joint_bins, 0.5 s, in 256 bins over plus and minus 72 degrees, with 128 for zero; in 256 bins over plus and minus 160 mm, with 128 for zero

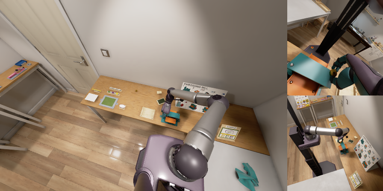R joints 25 93 54 78 -56 79 -137, 438 71 934, 1 0 -100, -100 5 -1, 19, tips 16 30 124, 24 64 125, 6 64 125, -9 40 58, -21 41 53. Torso joints 951. Base. Camera 12 173 1824, 53 16 -83, 28 -96 0

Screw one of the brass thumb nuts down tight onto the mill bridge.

157 128 127 147 143 80 190 12 128 124 130 128 130 129 128 130 129 127 130 127 128 128 127 128 128 128 128
